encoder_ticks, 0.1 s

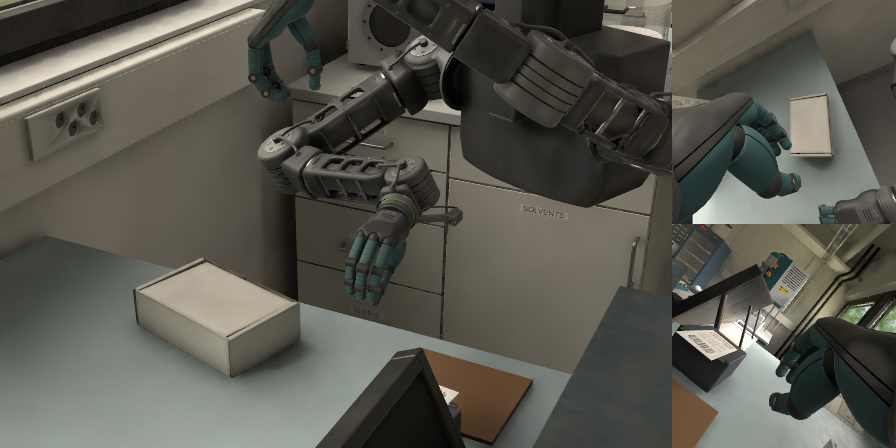R joints 58 24 -79 124 -4 -71 66, 484 97 141, 55 25 -80, 68 41 60, 21, tips 15 29 124, 21 65 125, 4 65 125, -13 65 122. L joints 116 6 -73 57 101 -102 7, 519 -29 437, -20 26 -94, -59 74 33, 31, tips 15 -23 124, 21 -70 125, 4 -70 125, -12 -71 122. Torso joints 271. Base. Camera 1294 1048 859, -55 -71 -43, -79 62 -1
2709,2326,1153,3455,2006,1241,2802,21,15,29,124,21,65,125,4,65,125,-13,65,122,3369,2113,1218,2702,3198,888,2125,31,15,-23,124,21,-70,125,4,-70,125,-12,-71,122,271,0,0,2048

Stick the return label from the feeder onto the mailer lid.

2675,2209,1105,3377,1834,1198,2866,21,15,30,124,21,65,125,4,65,125,-13,65,122,3370,2113,1218,2701,3198,888,2125,31,15,-23,125,21,-70,125,4,-70,125,-12,-71,122,270,0,0,2048
